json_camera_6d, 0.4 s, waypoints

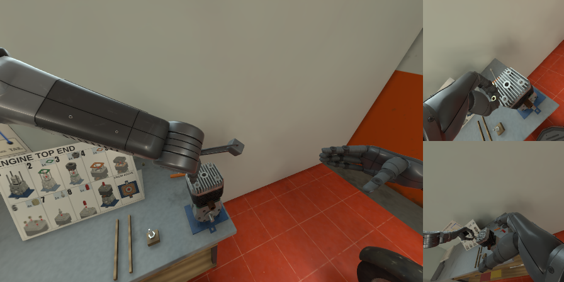R 303 60 363, -97 23 -1, -14 -55 82, 96, tips 15 -12 123, 21 106 124, 4 106 125, -13 107 122, -28 104 102. L -53 103 460, 0 79 61, 16 60 -78, 4, tips 14 -37 124, 24 -53 125, 6 -58 126, -10 -43 56, -22 -42 51. Base. Camera 639, 0 -80 -61
{"right": {"position": [0.303, 0.060, 0.363], "rotation": [-0.182, -0.804, -0.566, -0.136, -0.549, 0.825], "gripper": 0.096, "thumb": [0.015, -0.012, 0.123], "index": [0.021, 0.106, 0.124], "middle": [0.004, 0.106, 0.125], "ring": [-0.013, 0.107, 0.122], "little": [-0.028, 0.104, 0.102]}, "left": {"position": [-0.053, 0.103, 0.460], "rotation": [0.987, -0.095, 0.128, 0.160, 0.599, -0.784], "gripper": 0.004, "thumb": [0.014, -0.037, 0.124], "index": [0.024, -0.053, 0.125], "middle": [0.006, -0.058, 0.126], "ring": [-0.010, -0.043, 0.056], "little": [-0.022, -0.042, 0.051]}, "base": [0.000, 0.000, 0.000]}

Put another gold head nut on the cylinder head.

{"right": {"position": [0.300, 0.060, 0.362], "rotation": [-0.185, -0.804, -0.565, -0.135, -0.549, 0.825], "gripper": 0.096, "thumb": [0.015, -0.012, 0.123], "index": [0.021, 0.106, 0.124], "middle": [0.004, 0.106, 0.125], "ring": [-0.013, 0.107, 0.122], "little": [-0.028, 0.104, 0.102]}, "left": {"position": [-0.041, 0.104, 0.462], "rotation": [0.974, -0.142, 0.175, 0.226, 0.596, -0.770], "gripper": 0.000, "thumb": [0.013, -0.048, 0.120], "index": [0.023, -0.050, 0.124], "middle": [0.006, -0.049, 0.122], "ring": [-0.010, -0.043, 0.056], "little": [-0.022, -0.042, 0.051]}, "base": [0.000, 0.000, 0.000]}
